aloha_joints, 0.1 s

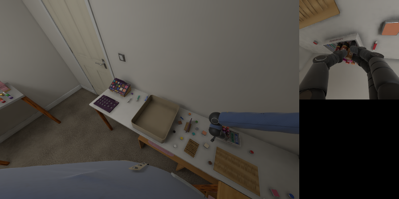R joints 79 43 -129 108 -75 -56 110, 651 -458 91, 39 -53 -76, 59 77 -24, 9, tips 0 -17 177, 15 11 176, -15 19 178. Torso joints 935. Base. Camera 130 17 967, 61 22 -76, 33 -95 -1
[1.384, 0.744, -2.249, 1.877, -1.303, -0.976, 1.924, 0.06, 0.000, -0.017, 0.177, 0.015, 0.011, 0.176, -0.015, 0.019, 0.178, 0.935, 0.000, 0.000, 0.000]

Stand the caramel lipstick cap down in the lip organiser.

[1.373, 0.739, -2.255, 1.863, -1.278, -0.981, 1.908, 0.00, 0.000, -0.012, 0.175, 0.015, 0.011, 0.176, -0.015, 0.012, 0.176, 0.934, 0.000, 0.000, 0.000]
